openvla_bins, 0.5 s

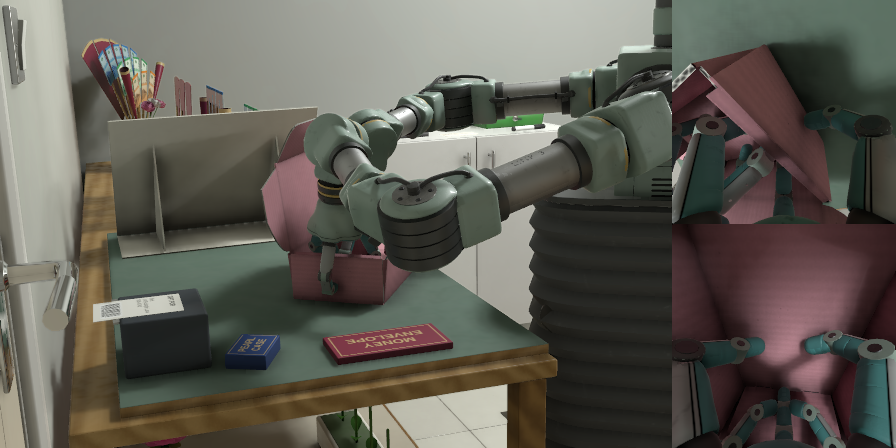R 30 91 1432, -10 99 13, 66 17 -73, 77, tips 0 -31 133, 28 17 133, -66 38 147. L 5 90 1359, 2 88 47, -32 45 -83, 29, tips 0 32 134, 16 -9 133, -14 -9 133. Base. Camera 439, -4 -97 -23

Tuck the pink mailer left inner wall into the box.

128 128 128 128 128 128 138 128 128 128 128 128 128 128 128 128 128 128 128 128 128 128 26 128 123 127 125 129 126 132 130 125 128 128 128
